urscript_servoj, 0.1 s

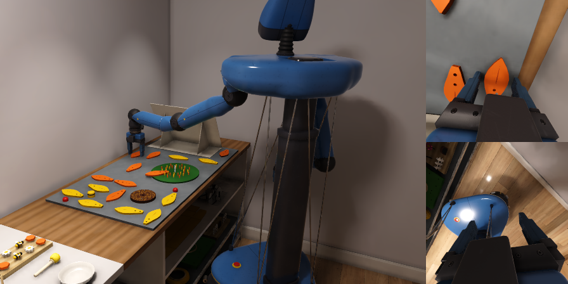R joints 0 -32 128 0 -96 0, 240 -215 655, 0 0 -100, 0 -100 0, 94. L joints 32 53 39 0 -93 100, 616 549 777, 0 -1 -100, 74 67 0, 70. Torso joints 545. Base. Camera -1365 993 1527, 86 -40 -32, -41 -91 4
servoj([-0.0031, -0.5565, 2.2352, -0.0005, -1.6777, 0.0019]) # right
rq_move(0) # right
servoj([0.5581, 0.9314, 0.6886, 0.0057, -1.6218, 1.7476]) # left
rq_move(65) # left
set_torso([0.545])
set_base([0.000, 0.000, 0.0000])

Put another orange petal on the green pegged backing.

rq_move(144) # left
set_base([0.000, 0.000, -0.0002])
